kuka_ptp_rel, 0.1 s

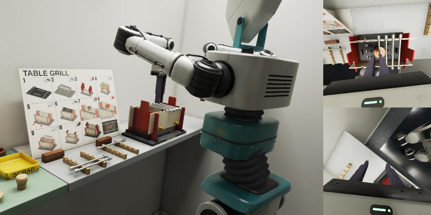R joints 114 51 -101 106 106 -94 8, 437 -239 183, 0 -1 -100, -71 70 -1, 66. L joints 107 19 -95 90 106 -91 -89, 457 48 173, 0 0 -100, 35 -94 0, 14. Torso joints 391. Base. Camera -436 818 397, 73 -65 -21, -64 -76 12

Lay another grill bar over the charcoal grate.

R: PTP_REL {A1 0.00, A2 -0.04, A3 0.00, A4 -0.07, A5 0.02, A6 -0.02, A7 -0.02}
L: PTP_REL {A1 1.41, A2 2.06, A3 0.13, A4 1.90, A5 1.08, A6 -0.58, A7 4.22}
